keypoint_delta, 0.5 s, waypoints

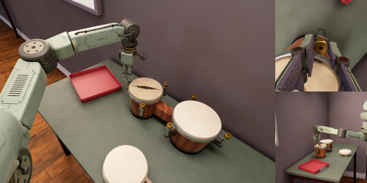R -14 518 684, 1 100 0, 29 0 96, 23. Base. Camera 697, 4 68 74, 100 -7 0

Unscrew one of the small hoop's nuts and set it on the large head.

R501500501480499491516500508 B500500500
